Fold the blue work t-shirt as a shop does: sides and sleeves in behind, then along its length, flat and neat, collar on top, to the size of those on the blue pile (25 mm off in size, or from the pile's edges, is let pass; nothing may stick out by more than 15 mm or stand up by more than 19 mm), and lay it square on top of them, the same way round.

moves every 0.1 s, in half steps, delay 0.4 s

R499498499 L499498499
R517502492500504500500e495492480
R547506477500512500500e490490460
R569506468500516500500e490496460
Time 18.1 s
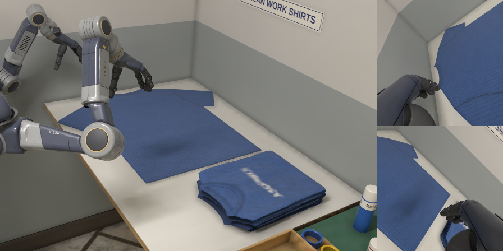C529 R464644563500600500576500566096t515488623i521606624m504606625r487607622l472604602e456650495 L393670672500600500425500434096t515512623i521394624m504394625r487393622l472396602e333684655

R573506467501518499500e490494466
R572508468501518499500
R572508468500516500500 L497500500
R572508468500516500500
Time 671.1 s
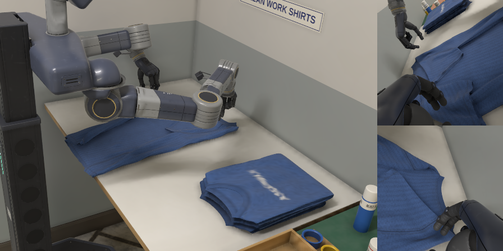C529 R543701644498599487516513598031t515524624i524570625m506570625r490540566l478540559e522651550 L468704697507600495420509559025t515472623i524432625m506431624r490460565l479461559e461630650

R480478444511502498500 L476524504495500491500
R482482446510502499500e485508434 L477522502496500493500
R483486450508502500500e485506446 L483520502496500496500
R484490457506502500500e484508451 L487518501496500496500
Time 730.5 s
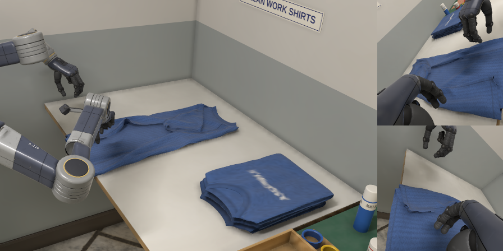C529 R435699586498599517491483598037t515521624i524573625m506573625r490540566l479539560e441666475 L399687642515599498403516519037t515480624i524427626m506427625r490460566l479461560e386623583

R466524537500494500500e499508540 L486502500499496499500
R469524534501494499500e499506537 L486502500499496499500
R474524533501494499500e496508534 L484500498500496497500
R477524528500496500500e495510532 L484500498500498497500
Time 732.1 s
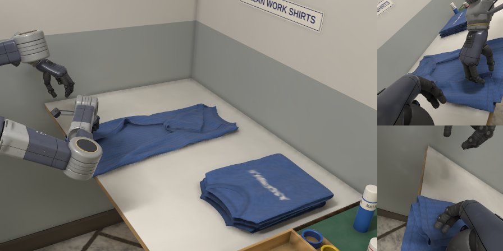C529 R419718609499600507480493598037t515521624i524573625m506573625r490540566l479539560e440670503 L390688642521598498403521511037t515480624i524427626m506427625r490460566l479461560e386623586

L499498496
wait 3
R500502500497500500500
R499506501496500498500
R498508504496500498500
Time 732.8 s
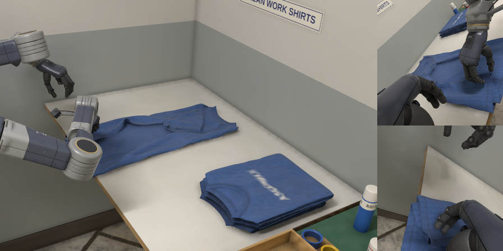C529 R419718608499600507480493598037t515521624i524573625m506573625r490540566l479539560e440670503 L390688642521598498403521511037t515480624i524427626m506427625r490460566l479461560e386623585

R498508504493500498500
R498506504
R500506503496500498500
hold
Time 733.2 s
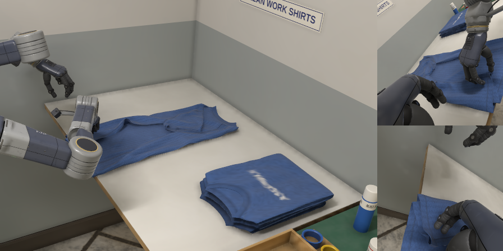C529 R419719609499600505480495598037t515521624i524573625m506573625r490540566l479539560e440669504 L390688642521598498403521511037t515480624i524427626m506427625r490460566l479461560e386623585

hold
hold
R497500500t500505500i500496500m500497500
R497500503i500495500m500496500
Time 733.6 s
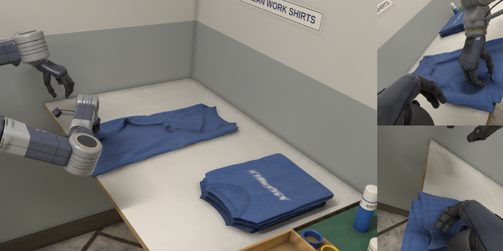C529 R419720610500600501480499598037t515521624i524573625m506573625r490540566l479539560e439669507 L390688642521598498403521511037t515480624i524427626m506427625r490460566l479461560e386623585

Rt500505500i500495500m500496500
R498498504497500500500t500504500i500494500m500496500
R498498504t500504500i500494500m500496500
R497500503t500504500i500494500m500496500
R497500503t500504500i500494500m500496500
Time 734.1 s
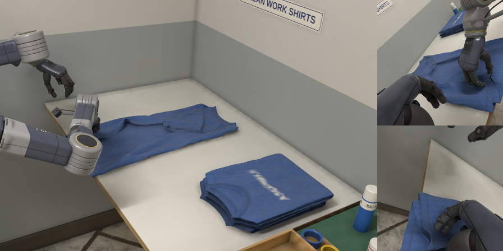C529 R419721610500600501480499598030t515525624i524569626m506570625r490540566l479539560e439669508 L390688642521598498403521511037t515480624i524427626m506427625r490460566l479461560e386623585

R497500506t500504500i500494499m500496500
R497498506499500499500t500504500i500494499m500496500
R498498504t500504500i500494500m500496501
R498500504497500500500t500504500m500496500
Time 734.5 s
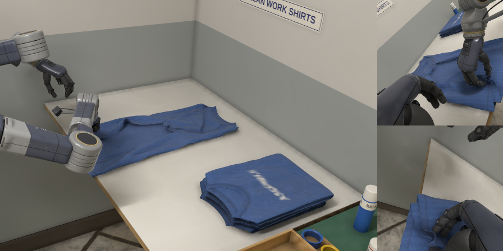C529 R419721611500600500480500598020t515529624i524563626m506565625r490540566l479539560e439668509 L390688642521598498403521511037t515480624i524427626m506427625r490460566l479461560e386623585

R497500503497500500500t500504500i500495500m500496500
R497500503496500498500t500504500i500494500m500495500
R498500504496500498500t500505500i500494499m500496500
Rt500505500i499494499m500495500
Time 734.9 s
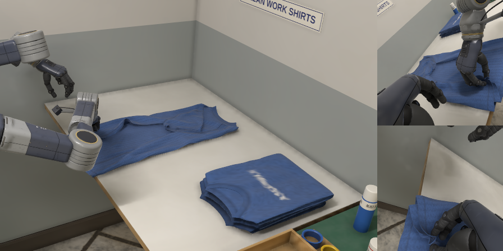C529 R419721612500600499480501598009t515534624i524556626m506560625r490540566l479539560e439668511 L390688642521598498403521511037t515480624i524427626m506427625r490460566l479461560e386623585

Rt500506500m500495500
Rt500503499m500495500
Ri499498499m500494499
Rt501512496i498495498m499495497
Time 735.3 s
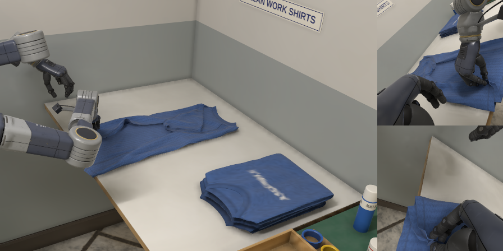C529 R418721613501600496480504598001t515536625i524550626m506555625r490540566l479539560e438667514 L390688642521598498403521511037t515480624i524427626m506427625r490460566l479461560e386623585

R499500499t503527490i496489495m499490494r500500498l500500498
R497496497t505540481i494482492m498484490r500500497l501500497
R497492497504500502500t506543477i494479490m498481488
R500490497507500502500r500500497l501501497
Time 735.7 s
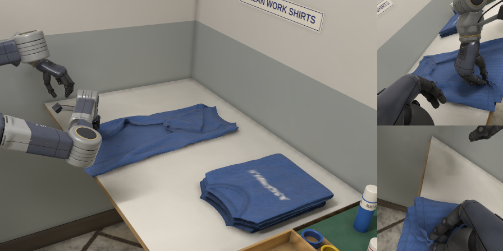C529 R418720613501600496480504598001t515535625i524550626m507551626r490540566l479539560e438667514 L390688642521598498403521511037t515480624i524427626m506427625r490460566l479461560e386623585

R500490497507500502500r500500497
R499488496507500502500l500500498
R499488496508500500500t506542477r500500497l500500498
R499488496508500500500l500500498
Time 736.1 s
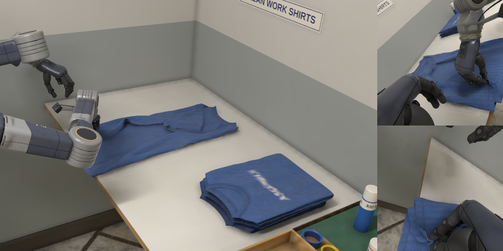C529 R418720613500600498480502598000t515537625i524549625m506552626r490540563l479539557e438667513 L390688642521598498403521511037t515480624i524427626m506427625r490460566l479461560e386623585

R500488494510500502500r500501497l500501498e505502482
R500488494510500502500l500501498
R500490492510500502500l500501498
R499490490508498503500r499501499
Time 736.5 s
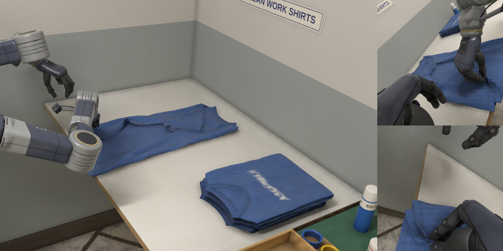C529 R418717613500600503480497598000t514538625i523550626m506551625r490540560l479540554e439668510 L390688642521598498403521511037t515480624i524427626m506427625r490460566l479461560e386623585

R499490487508496503500t506542477l500501499
R496490481508494503500r500501499
R495490477507494502500r500501499
R495492474508494500500i494479490
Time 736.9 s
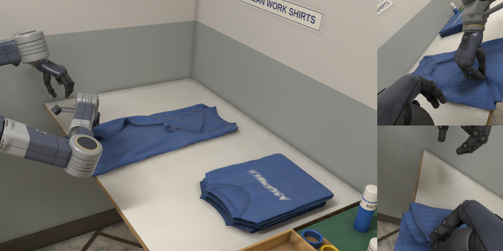C529 R419715612498599511480489597000t514538625i523550626m506551625r490541557l478541552e440669506 L390688642521598498403521511037t515480624i524427626m506427625r490460566l479461560e386623585

R496494476510494502500
R495498477507494502500
R495500480506494503500
R496502481506494503500
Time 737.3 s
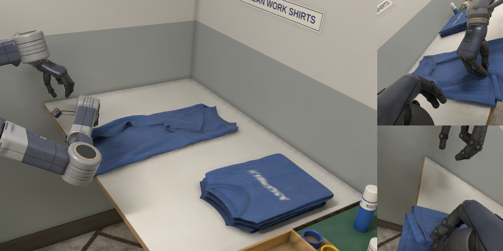C529 R418713608496599516476483596000t514538625i523550626m506551625r490542556l478542551e440672500 L390688642521598498403521511037t515480624i524427626m506427625r490460566l479461560e386623585

R496502481506494503500
R496504481504494502500
R495506486504494502500
R496506487504496502500
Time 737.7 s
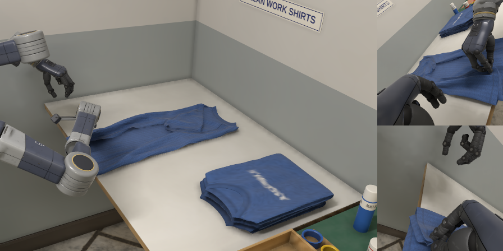C529 R418713604493597522472477593000t514538625i524550625m506551625r490543556l478542551e439675493 L390688642521598498403521511037t515480624i524427626m506427625r490460566l479461560e386623585

R495504489503496500500
R496502493
hold
hold
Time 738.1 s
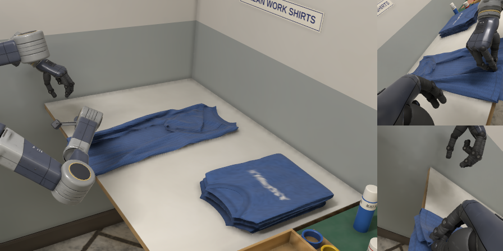C529 R417714601491596525468474591000t514539625i524549625m506550625r490543556l478542551e437679489 L390688642521598498403521511037t515480624i524427626m506427625r490460566l479461560e386623585

hold
hold
hold
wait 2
R497502500
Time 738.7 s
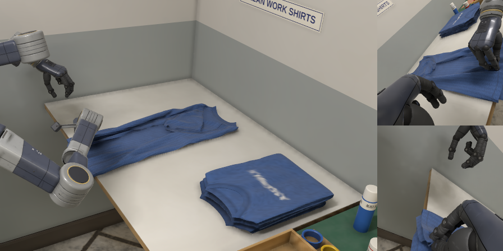C529 R417715600491596526467473590000t514539625i524549625m506550625r490543556l478542551e436680487 L390688642521598498403521511037t515480624i524427626m506427625r490460566l479461560e386623585

R496504501
R496506501
R496506501499498499500e503496506
R494508503e503494509
R493508504499498499500
R493508504
R494508503497498500500
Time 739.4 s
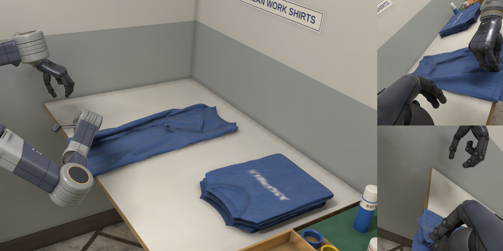C529 R416716600491596525467473590000t514539625i524549625m506550625r490543556l478542551e436681487 L390688642521598498403521511037t515480624i524427626m506427625r490460566l479461560e386623585

R494508503
R494506503
R496506501500498500500
R496506501
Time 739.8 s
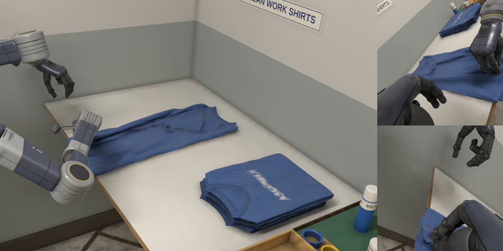C529 R415718601491597524465474590000t514539625i524549625m506550625r490543556l478542551e436680489 L390688642521598498403521511037t515480624i524427626m506427625r490460566l479461560e386623585

hold
R497500500499500499500
hold
hold
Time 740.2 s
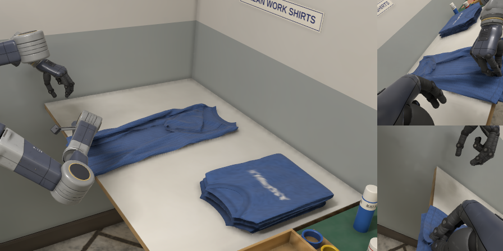C529 R415719602491597523464475590000t514539625i524549625m506550625r490543556l478542551e436680490 L390688642521598498403521511037t515480624i524427626m506427625r490460566l479461560e386623585

R499500499 L511502506t500497500i500503500m500502500
L524506513500498503500t501495500m500501500e500502500
R500500500 L531508518t501487498i499507499m500505499r500499498l500500498e500500500
R501500501 L536508518501500504500t500497500i499503500m500501500r500500501l500500499
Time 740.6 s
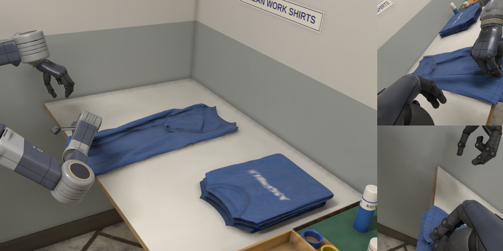C529 R414720602491597522464476590000t514539625i524549625m506550625r490543556l478542551e436680491 L390688642521598498403521511037t515480624i524427626m506427625r490460566l479461560e386623585

L540510522501500504500t500502500i500499500m500501500r500500501l500501500
R500498500 L545510524501498504500m500500501l500500501
R501500501 L547512524501498504500
R501500501 L549512526501498504500e503514509
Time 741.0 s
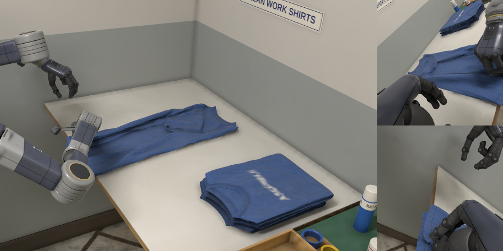C529 R415720602491597522464476590000t514539625i524549625m506550625r490543556l478542551e436680491 L395690644519598498402520510029t515474624i524431625m506429625r490460565l479461560e386623586

R501500501 L550512527501498504500e501512516
L550512527501498504500e501516518
R501500501 L550512527e501518518
L550512527503498503500e499516523
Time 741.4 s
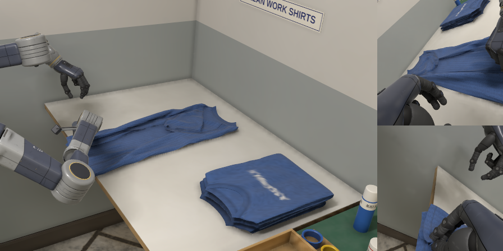C529 R415720602491597522464476590000t514539625i524549625m506550625r490543556l478542551e436680491 L405692650515599498402516510031t515476624i524430625m506430625r490460566l478461560e387627586

R503500500 L547512527501498504500
L545512524501498504500
L542510521
R500502500 L539508518501500501500
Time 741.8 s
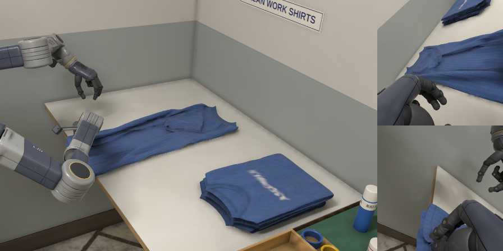C529 R416720603491597522464476590000t514539625i524549625m506550625r490543556l478542551e436680492 L416695656512599498401512509031t515476624i524430626m506430625r490460566l478461560e387630590

L532506519501498501500
R500500500 L525506515501498501500
R500500500 L514502509501500501500
hold
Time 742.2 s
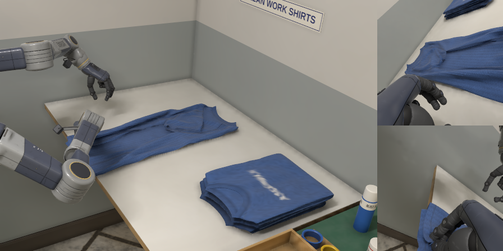C529 R416720603491597522464476590000t514539625i524549625m506550625r490543556l478542551e436680492 L426698662509600499401509508031t515476624i524430626m506430625r490460566l478461560e387634594

hold
hold
hold
hold
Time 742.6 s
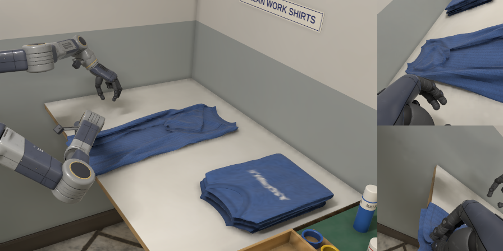C529 R417720603491597522464476590000t514540625i524549625m506550625r490543556l478542551e436680492 L432700665507600499401507507031t515476624i524430626m506430625r490460566l478461560e386636598

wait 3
R496500498
R493500496 B502500500
R492500494 B505500500
R489500494 B507500500
R486500491 B508500500
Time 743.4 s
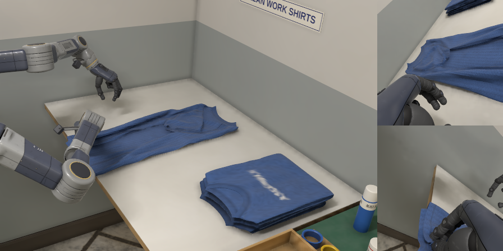C529 R417720603491597522464476590000t514540625i524549625m506550625r490543556l478542551e436680492 L432700665507600500401507507031t515476624i524430626m506430625r490460566l478461560e386636598

R482500490 L499500499 B509500500
R479500487 B511500500
R478500485e500498489 B512500500
R476500484 B513500500
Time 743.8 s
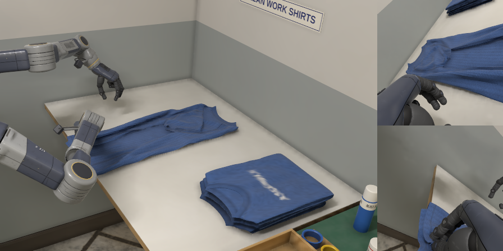C529 R416720603491597522464476590000t514540625i524549625m506550625r490543556l478542551e438681492 L434700666507600500401507508031t515476624i524430626m506430625r490460566l478461560e387636599

R474500484 B514500500
R472500482 B515500500
R472500482 B516500500
R471500484 B516500500
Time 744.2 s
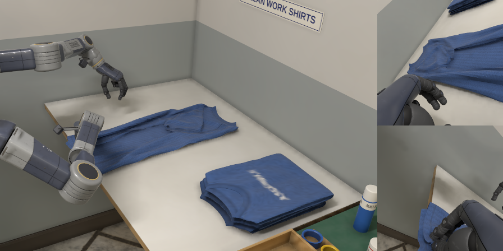C529 R416720603491597523464476590000t514540625i524549625m506550625r490543556l478542551e441681492 L438700669507600500401507507031t515476624i524430626m506430625r490460566l478461560e391636601

R472500482 B516500499
R471500481 B516500499
R471500481e498502489 B516500500
R474500484e499502490 B515500500
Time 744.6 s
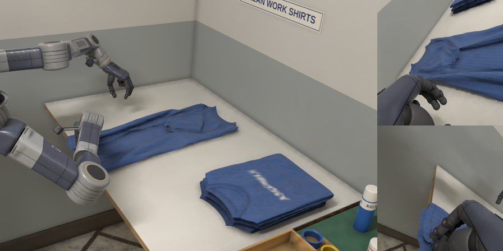C529 R416720603491597523464476590000t514540625i524549625m506550625r490543556l478542551e446682493 L443700673507600500401507508031t515476624i524430626m506430625r490460566l478461560e397636605

R475500485e496504493 B514500500
R475500485e495506491 B513500500
R476500487e496506493 B512500500
R479500487 B511500500
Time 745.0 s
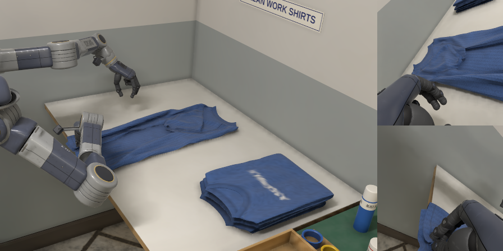C529 R416720603491597523464476590000t514540625i524549625m506550625r490543556l478542551e451683494 L449700676507600500401507508031t515476624i524430626m506430625r490460566l478461560e403636609

R482500490 B510500500
R485500492 B508500500
R489500494 B506500500
R492500494 B504500500
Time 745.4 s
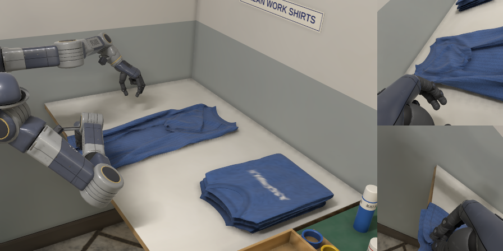C529 R416720603491597523464476590000t514540625i524549625m506550625r490543556l478542551e455684495 L454700679507600499401507508031t515476624i524430626m506430625r490460566l478461560e408636612

hold
R497500497
hold
hold
